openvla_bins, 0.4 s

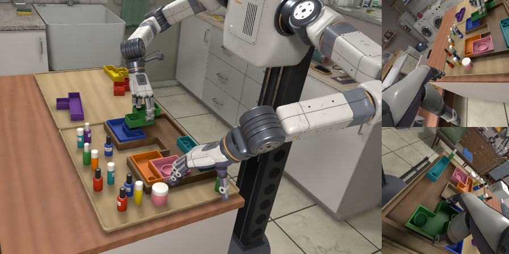R -174 -62 1326, -17 81 57, 47 57 -67, 89, tips 15 -3 125, 24 101 125, 7 101 125, -10 43 56, -22 42 51. L 24 133 820, -12 86 49, 88 32 -35, 96, tips 15 12 123, 21 -106 124, 4 -106 125, -13 -107 122, -28 -104 102. Base. Camera 715, 12 -86 -49

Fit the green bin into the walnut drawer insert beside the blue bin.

127 131 132 130 130 130 198 128 128 128 128 128 128 128 128 128 128 128 128 128 128 128 128 128 128 128 128 128 255 128 128 128 128 128 128 128 128 128 128 128 128 128 128 128 128 128 128
